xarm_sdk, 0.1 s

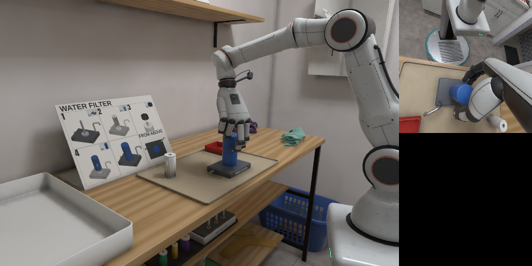R 537 -211 952, 26 -28 -92, -64 67 -38, 82, tips 22 15 177, 34 118 178, 9 118 178, -14 57 94, -30 56 85. Base. Camera 282 806 1240, 34 -91 -25, -93 -35 2
arm.set_servo_cartesian([536.7, -211.5, 951.6, -157.6, -0.1, -136.2])
arm.set_gripper_position(511)
arm.move_thumb(21.7, 14.8, 176.6)
arm.move_index(33.6, 118.0, 178.1)
arm.move_middle(9.4, 118.2, 178.0)
arm.move_ring(-13.8, 57.2, 94.3)
arm.move_little(-29.9, 55.8, 84.8)
base.move(0.0, 0.0, 0.0)

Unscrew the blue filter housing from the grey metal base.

arm.set_servo_cartesian([537.1, -213.0, 953.5, -157.4, -0.2, -135.9])
arm.set_gripper_position(451)
arm.move_thumb(21.7, 19.7, 176.6)
arm.move_index(33.6, 112.7, 178.1)
arm.move_middle(9.4, 113.0, 178.0)
arm.move_ring(-13.9, 57.3, 94.5)
arm.move_little(-30.2, 55.9, 84.7)
base.move(0.0, 0.1, 0.0)
